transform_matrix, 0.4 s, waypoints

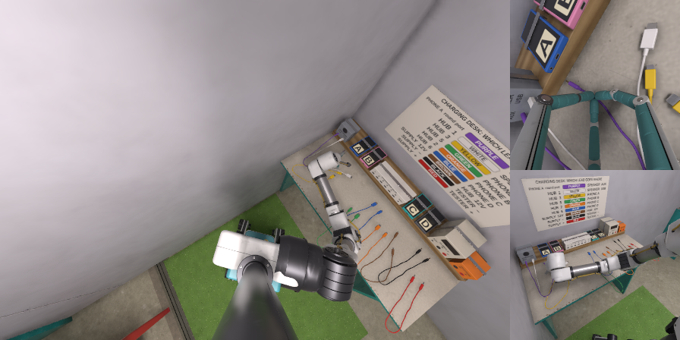R 641 -347 12, 49 -38 -78, -60 51 -62, 2, tips 0 -8 200, 6 3 199, -7 2 200. Base. Camera 29 7 1142, 35 9 -93, 24 -97 0
matrix: -0.635 -0.600 0.487 0.641 -0.772 0.505 -0.385 -0.347 -0.016 -0.621 -0.784 0.012; gripper: 0.002; thumb: 0.000 -0.008 0.200; index: 0.006 0.003 0.199; middle: -0.007 0.002 0.200
base: 0.000 0.000 0.000

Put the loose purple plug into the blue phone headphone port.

matrix: -0.845 -0.426 0.324 0.615 -0.535 0.677 -0.506 -0.385 -0.004 -0.600 -0.800 0.011; gripper: 0.008; index: 0.010 0.007 0.201; middle: -0.007 0.008 0.200
